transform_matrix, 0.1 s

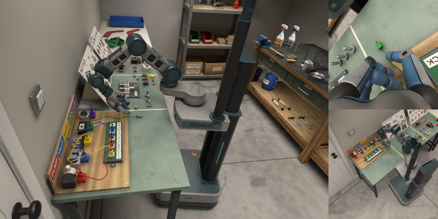R 458 88 64, -60 -14 -79, 76 19 -62, 0, tips 0 21 128, 20 0 158, 0 -19 96, -20 0 157. Base. Camera 292 1101 834, -4 -80 -59, -100 -1 8
matrix: -0.236 0.764 -0.601 0.458 0.972 0.189 -0.141 0.088 0.005 -0.617 -0.787 0.064; gripper: 0.000; thumb: 0.000 0.021 0.128; index: 0.020 0.000 0.158; middle: 0.000 -0.019 0.096; ring: -0.020 0.000 0.157
base: 0.000 0.000 0.000

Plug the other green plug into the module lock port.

matrix: -0.235 0.767 -0.598 0.458 0.972 0.188 -0.141 0.088 0.004 -0.614 -0.789 0.062; thumb: 0.000 0.028 0.122; middle: 0.000 -0.024 0.098
